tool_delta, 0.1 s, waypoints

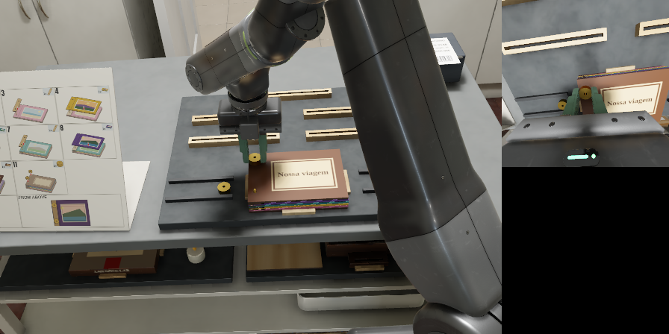R -45 636 701, 0 100 0, 100 0 -5, 22. Base. Camera 1586, -6 69 72, 100 8 0

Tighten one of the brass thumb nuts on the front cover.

R500500501500500560478 B500500499
